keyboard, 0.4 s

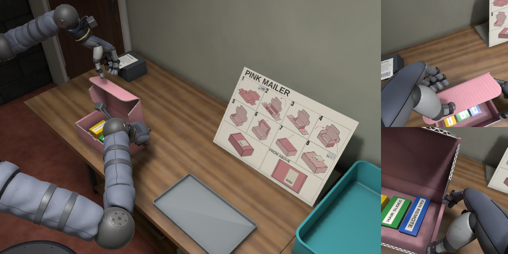R -208 888 907, -30 92 27, 72 3 70, 86, tips 18 -5 124, 25 95 125, 6 96 125, -10 40 64, -21 39 58. L -281 702 1047, 12 90 -43, -64 -25 -72, 36, tips 15 -22 125, 21 -72 126, 4 -73 125, -12 -72 121, -27 -75 109. Base. Camera 1750, 0 67 74, 100 0 0

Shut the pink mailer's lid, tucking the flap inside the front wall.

R> x4 L> f3 x1
